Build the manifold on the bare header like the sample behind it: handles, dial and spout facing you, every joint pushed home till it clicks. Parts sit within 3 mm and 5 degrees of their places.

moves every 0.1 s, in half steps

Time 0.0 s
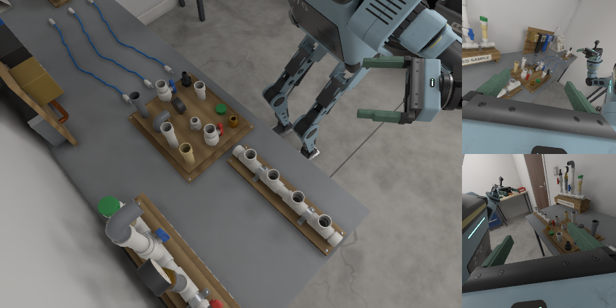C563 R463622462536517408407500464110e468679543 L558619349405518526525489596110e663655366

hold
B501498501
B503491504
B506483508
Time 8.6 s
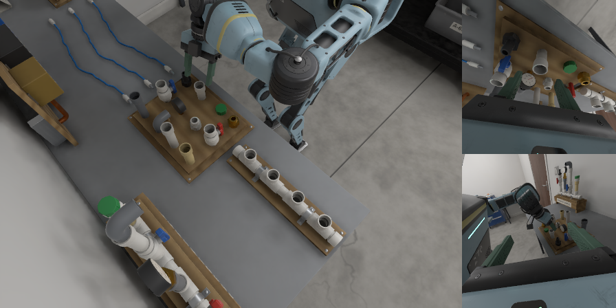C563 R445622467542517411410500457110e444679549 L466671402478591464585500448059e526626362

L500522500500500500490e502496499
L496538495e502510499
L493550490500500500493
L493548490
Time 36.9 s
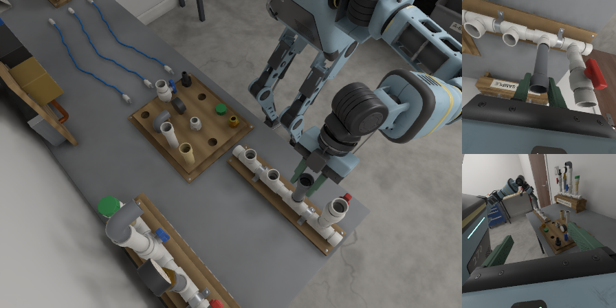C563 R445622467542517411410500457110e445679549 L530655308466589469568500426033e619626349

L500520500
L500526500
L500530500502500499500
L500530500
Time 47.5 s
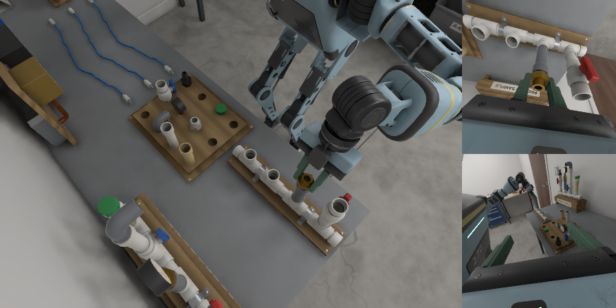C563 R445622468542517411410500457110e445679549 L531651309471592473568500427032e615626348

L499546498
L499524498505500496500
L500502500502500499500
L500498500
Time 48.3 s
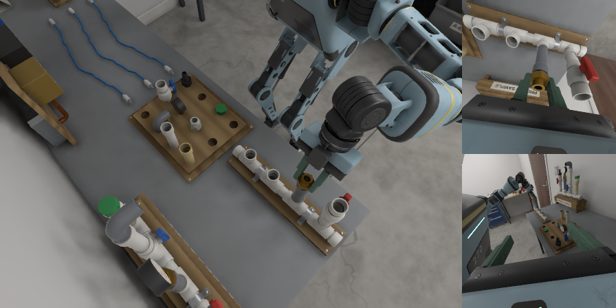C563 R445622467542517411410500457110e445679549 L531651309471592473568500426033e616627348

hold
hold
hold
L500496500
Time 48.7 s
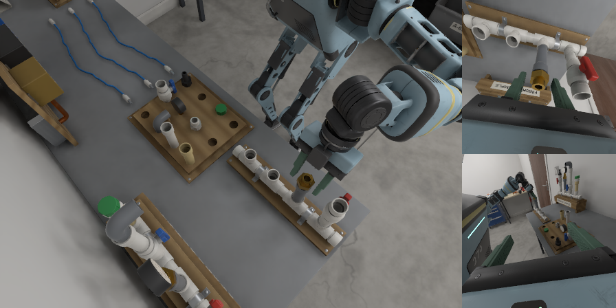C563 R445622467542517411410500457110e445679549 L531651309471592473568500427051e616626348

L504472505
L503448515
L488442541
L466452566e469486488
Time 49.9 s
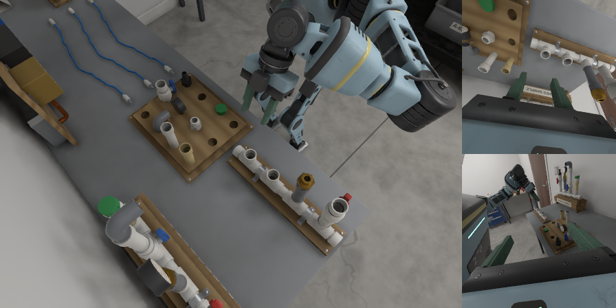C563 R445622467542518411410500457110e444679549 L504645352473591469574500433048e587624341

L436528583498490501500e408488502
L436530583500492503497e414480507
L440530580500492503500e414470515
L439534583500492500500e408474519
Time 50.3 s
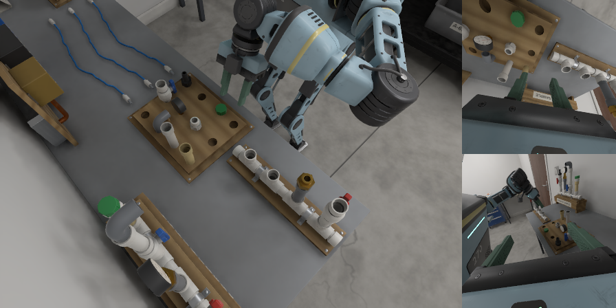C563 R445622467542518411410500457110e445679549 L491651369474591467578500438045e568619342

L438534582500492500500e407470528
Re500500500 L438532582500492503497e402480536
L436532583500492503500e404480542
L438536582500492500500e406482548
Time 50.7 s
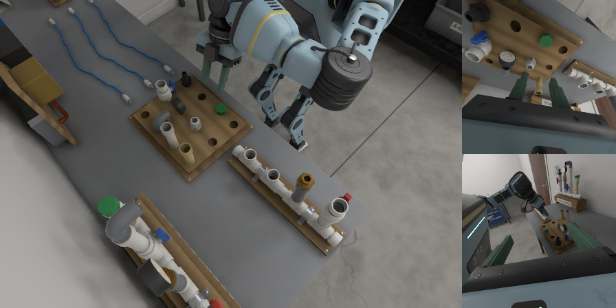C563 R445622467542517411410500457110e445679549 L477659387476591465582500443042e547615350

L438528579498494501500e411490554
L440534580498494501500e413508557
L438534582e416510565
L438538579501498502500e423516568
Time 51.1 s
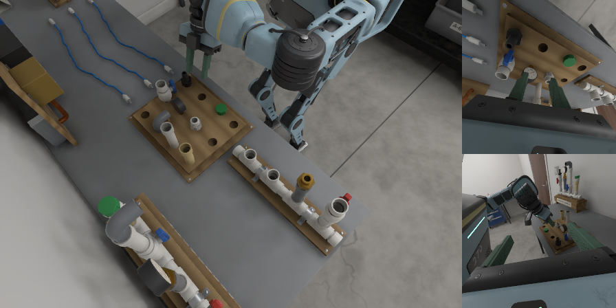C563 R445622467542518411410500457110e445679549 L464666404477590463584499446042e527614363

L439536576e433520565
L446538566
L461532545
L478526524
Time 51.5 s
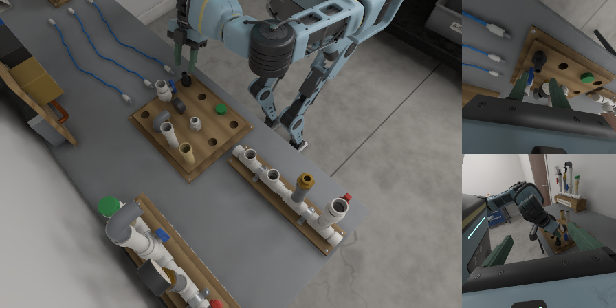C563 R445622467542517411410500457110e445679549 L454673416477590464585500447042e515619376

L490516507
L497508500
hold
hold
hold
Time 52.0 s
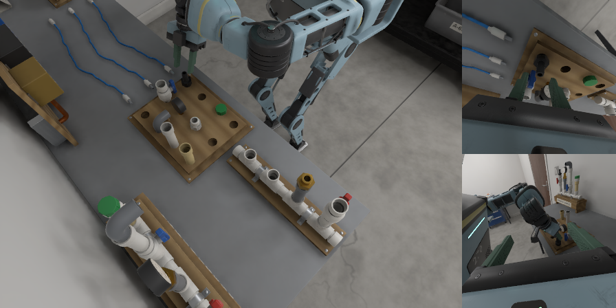C563 R445622467542517411410500457110e445679549 L453675416477590464584500446042e514620377

L499524496500500500497
L497544492500500500491
L497546492
L497530492
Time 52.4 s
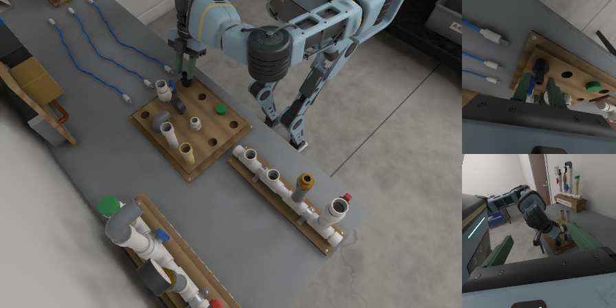C563 R445622467542517411410500457110e445679549 L453682415477590464584500447033e514624376

L498518497
L499508498
hold
L500502500
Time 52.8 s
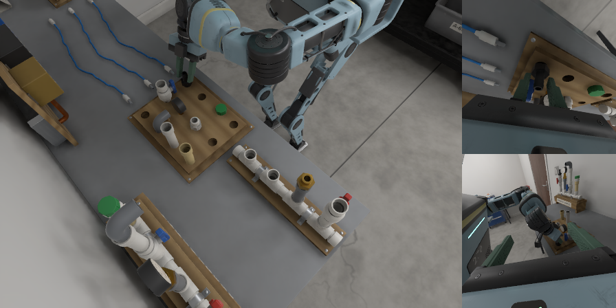C563 R445622467542517411410500457110e445679549 L452684415477590464584500446033e514625376

L500500500500500500467
L500500500
hold
hold
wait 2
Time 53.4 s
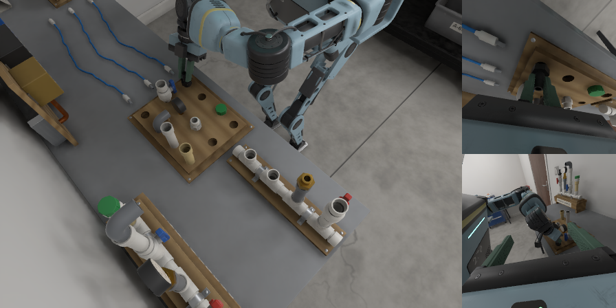C563 R445622467542517411410500457110e445679549 L452684415477590464584500447018e514625376

L500496500
L502474499
L506448491
L525434467
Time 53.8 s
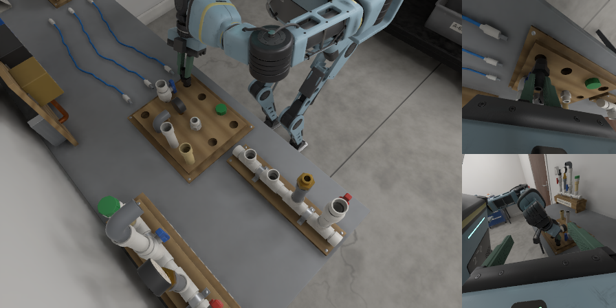C563 R445622467542517411410500457110e445679549 L453677413477590464584500446018e515622375

L546434440
L558440424
L564450417
L564456417
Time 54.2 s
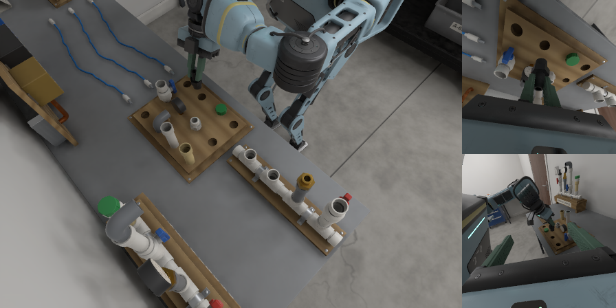C563 R445622467542517411410500457110e445679549 L466665397476590464584501446018e528615362

L564458414
L565458416
L566458413
L565460416
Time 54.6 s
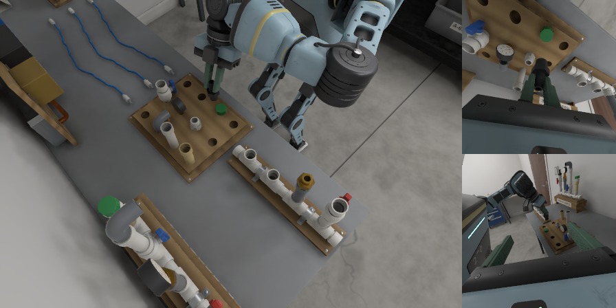C563 R445622467542517411410500457110e445679549 L480656379476590464584501446018e548612350

L564460414
L564460414
L566460413
L565462416
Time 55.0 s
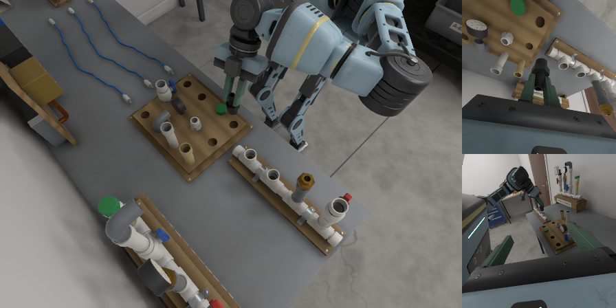C563 R445622467542517411410500457110e445679549 L494648361476590464584501446018e570611343

L567462415e597500492
L566460413e592500498
L566462413e583506502
L566462413e578508506
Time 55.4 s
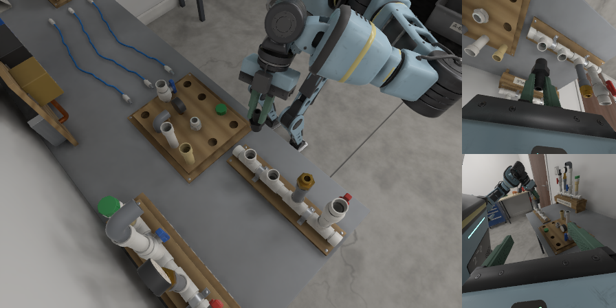C563 R445622467542517411410500457110e445679549 L508639342476590464584501446018e590612342

L565464416e570508509
L567466415500500497500e561508510
L567468412
L566468411
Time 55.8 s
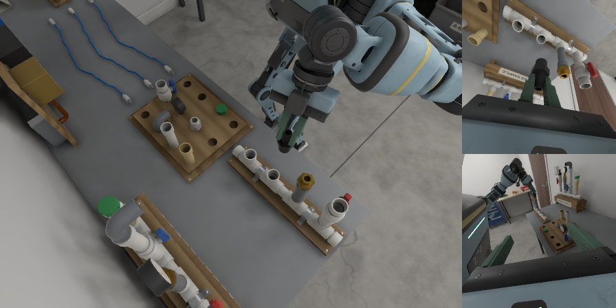C563 R445622467542517411410500457110e445679549 L522632324477590464584500446018e603614344

L567472412
L567474412
L567480412
L567488412
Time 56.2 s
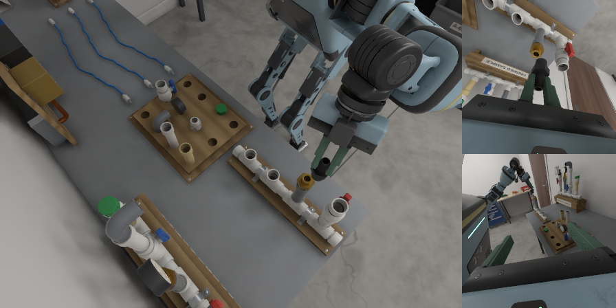C563 R445622467542517411410500457110e445679549 L536627305477590464584500446018e611616347

L563500420
L547510439
L526518464
L509516486
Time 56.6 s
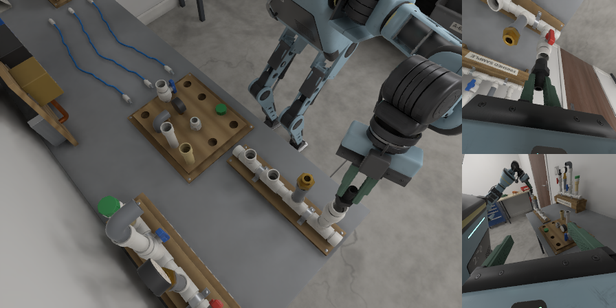C563 R445622467542517411410500457110e445679549 L545630294477590464584500446018e615618348

L502508496
L500502500
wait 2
L498500501
hold
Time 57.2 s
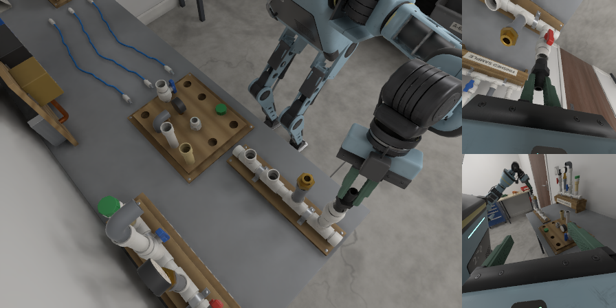C563 R445622467542517411410500457110e445679549 L545630294477590463584500446018e615619348

hold
hold
L500508500
L499518498
L499522498
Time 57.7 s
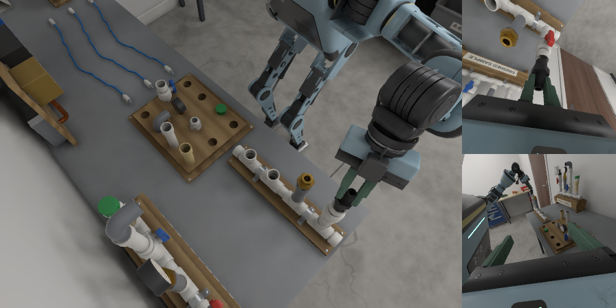C563 R445622467542517411410500457110e445679549 L545632294477590463584500446018e616619348

L500520500
L500522500
L500526500
L500530500
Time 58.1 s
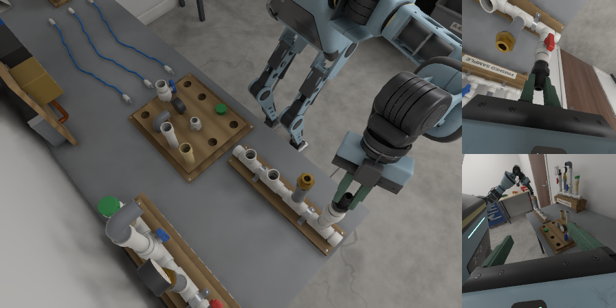C563 R445622467542517411410500457110e445679549 L545637294477590463584500446018e617621349

L500530500503500498500
L500532500505500496500
L499542498506500495500
L499546498508500494500
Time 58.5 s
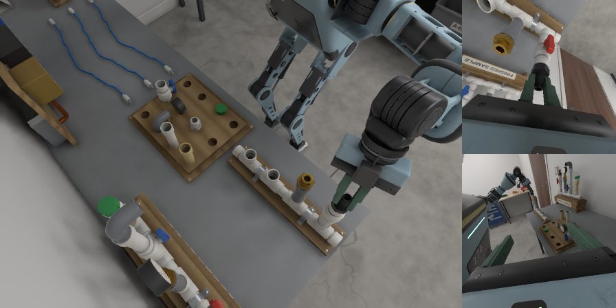C563 R445622468542517411410500457110e445679549 L545638294477590462584500446018e618621349

L498550497
hold
L498546497
L499524498505500497500
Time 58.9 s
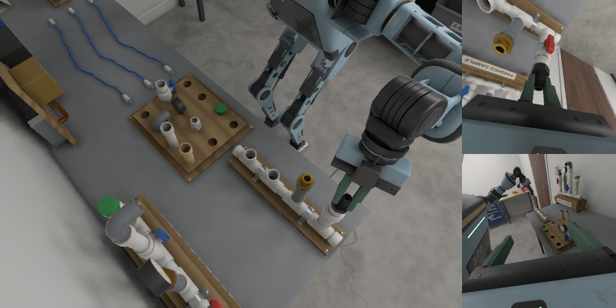C563 R445622468542517411410500457110e445679549 L545638293477590463584499446018e618621349

L500502500503500500500
L498498501
L498496501
hold
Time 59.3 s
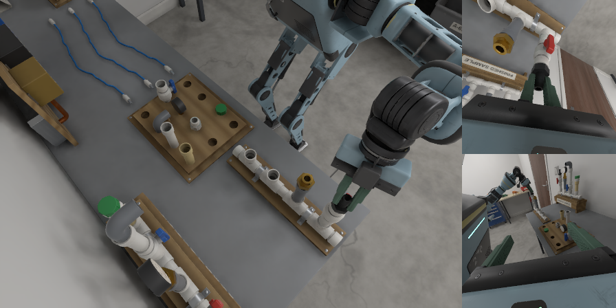C563 R445622467542517411410500457110e445679549 L545638293477590463584500446018e618622349

hold
L498496501500500500519
hold
hold
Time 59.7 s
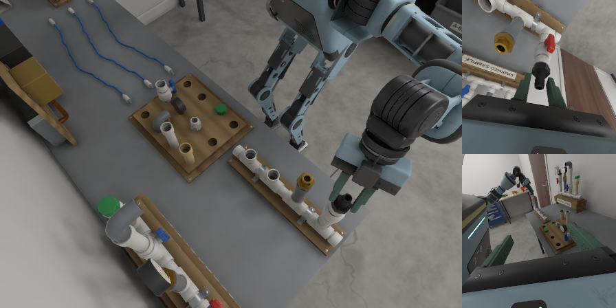C563 R445622467542517411410500457110e445679549 L545638294476590463584500446037e618621349

hold
L501498502
L503474508e496488501
L500450517e493480500
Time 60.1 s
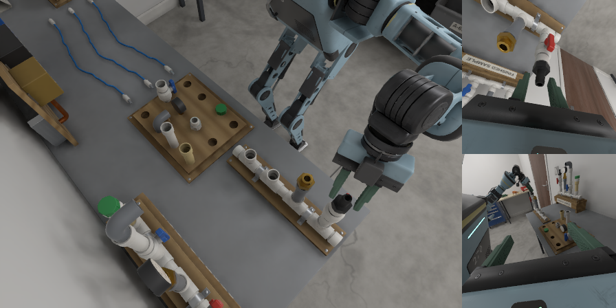C563 R445622467542517411410500457110e445679549 L545634295476590463584500446037e618620349

L474450543
L445470567
L427492577
L424506579500502500500
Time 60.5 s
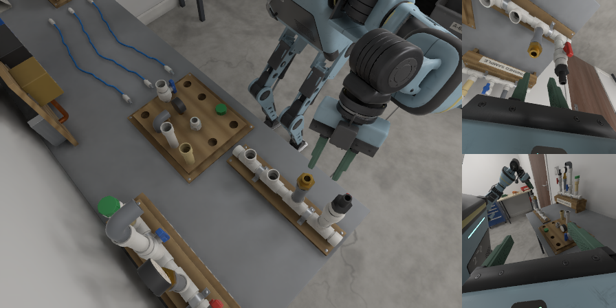C563 R445622467542517411410500457110e445679549 L533629308477590463584500446037e612617347

L423516578500504500500
L423520578500506500500
L422524576501508502500e450486489
L420526577503508500503e443484489
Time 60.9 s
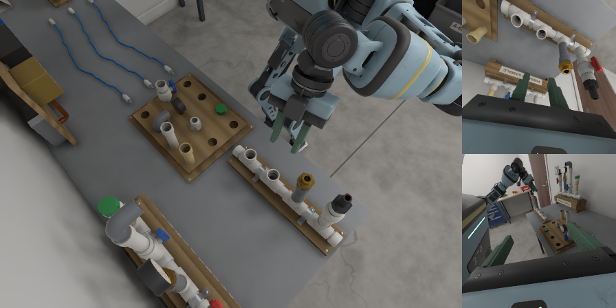C563 R445622467542517411410500457110e445679549 L517633325475590464582500443037e603615344

L423528578502508499500e441484490
L423530578500508500504e434492491
L423530575500508500500e431494493
L422530576500510500505e423494496
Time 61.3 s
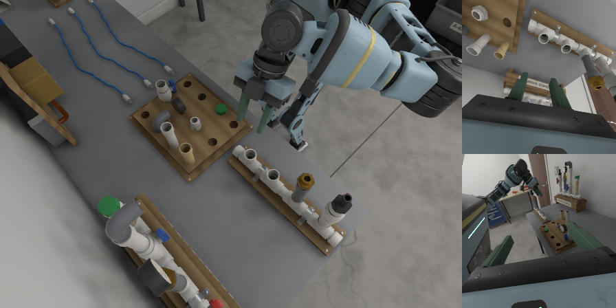C563 R445622467542518411410500457110e444679549 L500640342474590466578499438049e588612342

L423530575500510500500e421494500
L423532575501508502504e419496504
L423534575501508502500e417500508
L423532575500508500504e413500513
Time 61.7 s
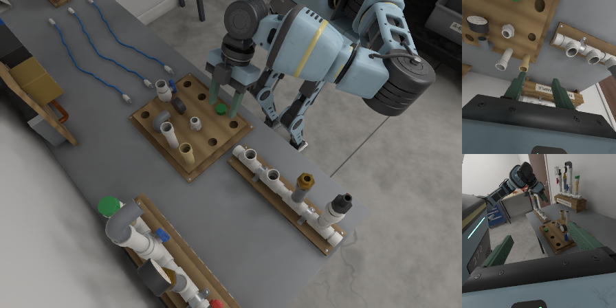C563 R445622467542518411410500457110e445679549 L484647358471590468574500433057e571611343

L423532575500508500500e412500519
L423532575500508500500
L424534572500508500500
L422532576500508503500
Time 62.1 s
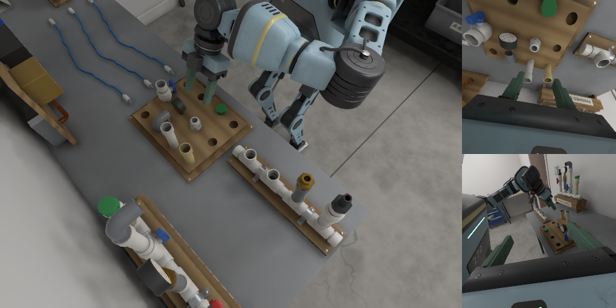C563 R445622467542518411410500457110e445679549 L467654374470590469571500429057e551612348

L423534575500508503500
L424532572500506500500
L424534572500504500500
L422534573
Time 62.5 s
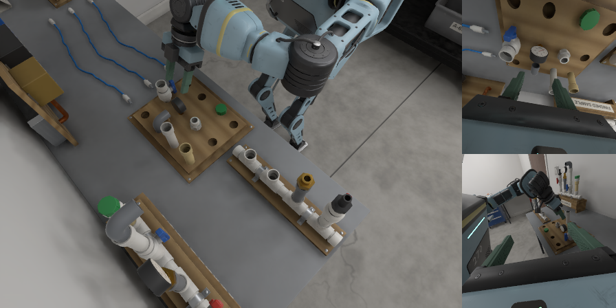C563 R445622467542518411410500457110e445679549 L451661389468590470568500427057e532615359

L426534568
L433536561
L450534543
L469526522
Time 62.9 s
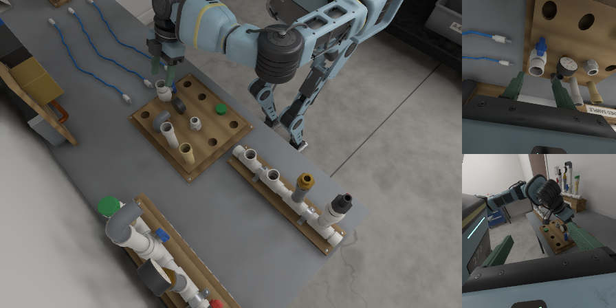C563 R445622467542517411410500457110e445679549 L438668401469590470568500427057e519618371

L487516507
L496508501
hold
hold
hold
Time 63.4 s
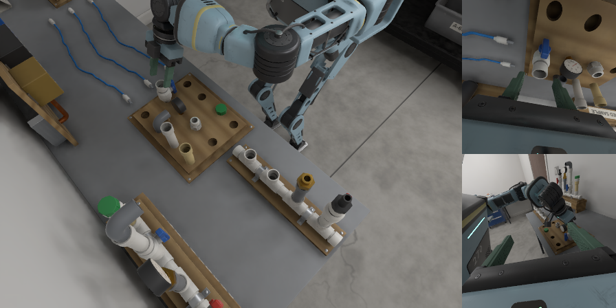C563 R445622467542517411410500457110e445679549 L437670401468590471568500427057e517620373

L498520497500500500497
L494540495500500500492
L494540495
L495526496
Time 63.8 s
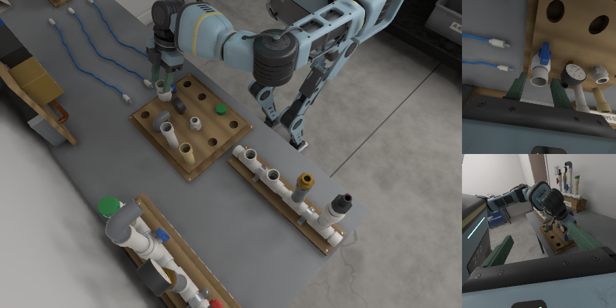C563 R445622467542517411410500457110e445679549 L436676400468590471568500427049e517623373

L499516498
L500508500
hold
L500500500500500500460
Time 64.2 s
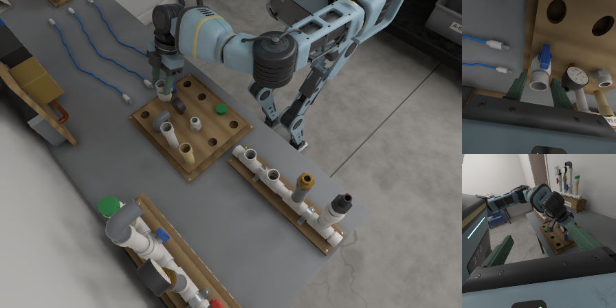C563 R445622467542517411410500457110e445679549 L436678400468590471568500427049e517624373

L500500500500500500460
L500500500500500500460
L500500500500500500490
L500496500500500500490
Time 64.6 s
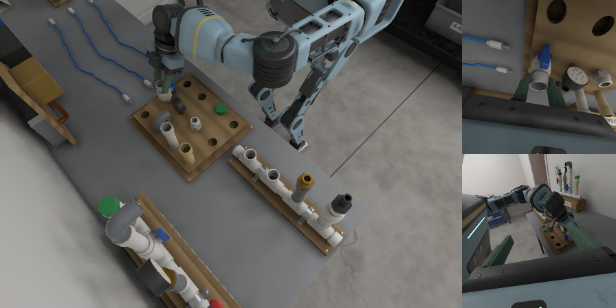C563 R445622467542517411410500457110e445679549 L436678400468590471568500427033e517624373

L500474500500500500490
L502446496
L512420489
L525406477
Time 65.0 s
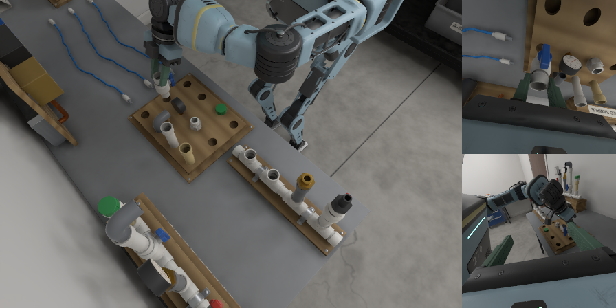C563 R445622467542517411410500457110e445679549 L437665399468590471568500426033e518619372

L544412458
L561432444
L571450431
L575464426
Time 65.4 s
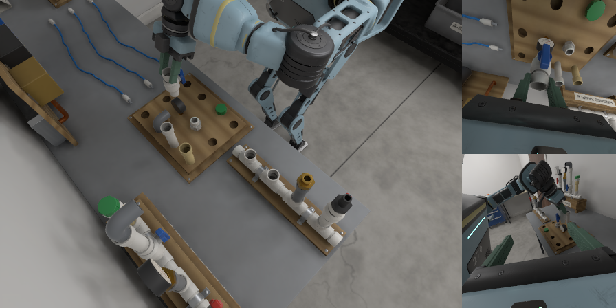C563 R445622467542517411410500457110e445679549 L450652386468590471568500426033e530611361

L578476427
L580482426
L581488424e595496451
L580492423
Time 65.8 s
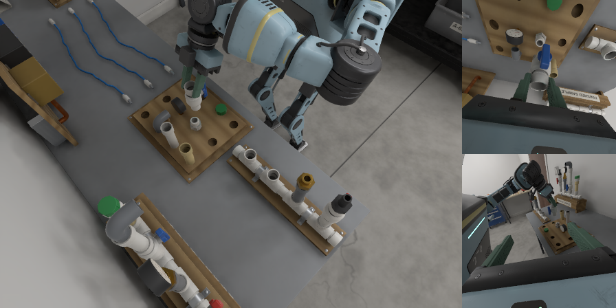C563 R445622467542517411410500457110e445679549 L468648370467590470568500426033e549610350

L582494422
L583496423
L583500423
L581500424
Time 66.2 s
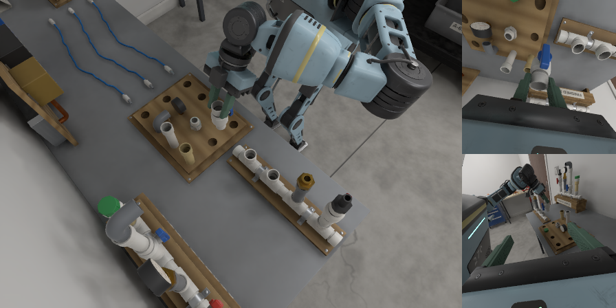C563 R445622467542517411410500457110e444679549 L485648353467590470568500426033e571613343

L580502423
L580504423
L581508424502500499500e594514504
L581512424
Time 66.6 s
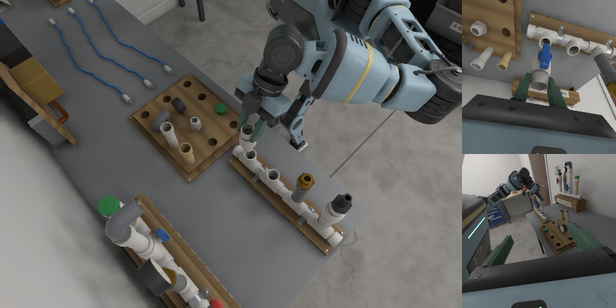C563 R445622467542517411410500457110e445679549 L502649337468590471568501426033e592617342

L578516427
L571524434
L549524455499500498500
L527524476
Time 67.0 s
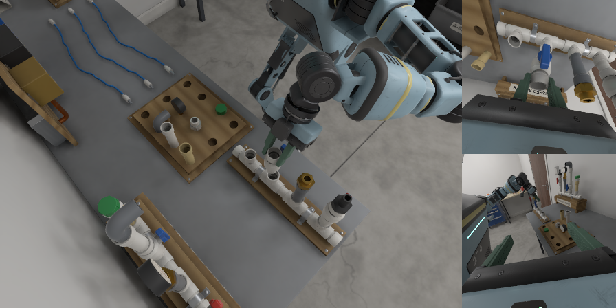C563 R445622467542517411410500457110e445679549 L515654325468590471567500426033e607621345

L510518490
L502510496
hold
hold
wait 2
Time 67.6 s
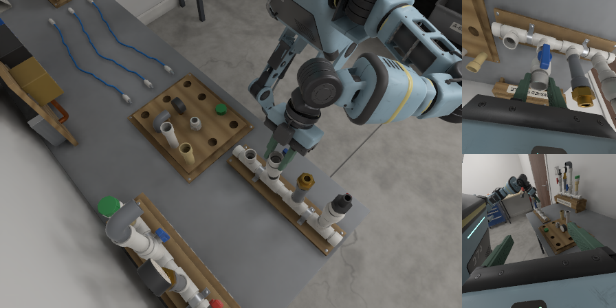C563 R445622467542517411410500457110e445679549 L516655324468590471568500426033e609622345

hold
L501510502
L501518502501500502500
L501522502
L500520500
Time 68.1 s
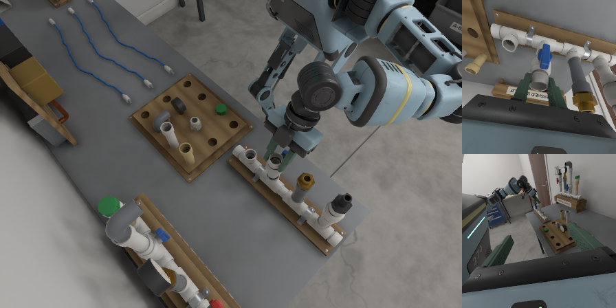C563 R445622467542517411410500457110e445679549 L516658325468590471568501426033e609623345

L500522500
L500526500
L500530500
L500530500502500499500
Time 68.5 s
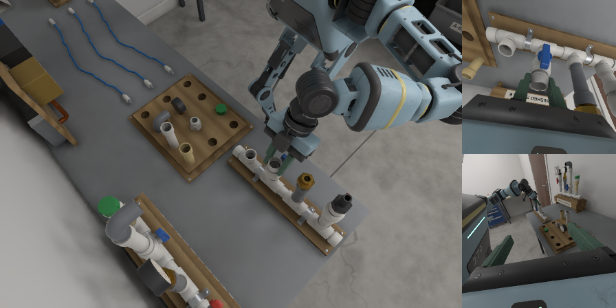C563 R445622467542517411410500457110e445679549 L516663325468590471568500426033e610624345

L500532500504500495500
L499542498505500494500
L500546497
L500550497506500495500
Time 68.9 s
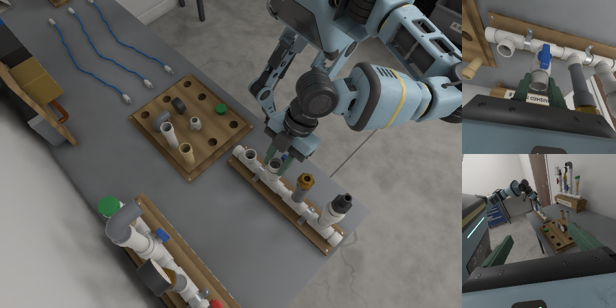C563 R446622468542517411410500457110e445679549 L516664325468590470568500427033e610625345

hold
L499546498
L497524500505500496500
L498502501502500499500
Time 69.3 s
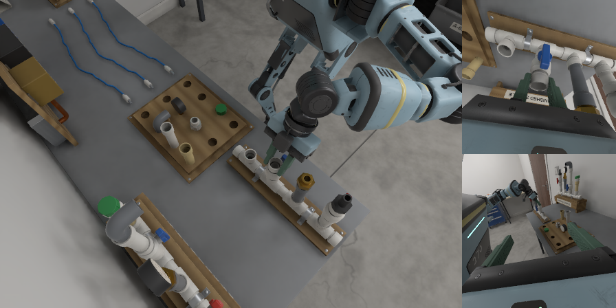C563 R445622468542517411410500457110e445679549 L516664325468590470568500427033e610625345

L498498501
L498496501500500500500
hold
hold
L500500500
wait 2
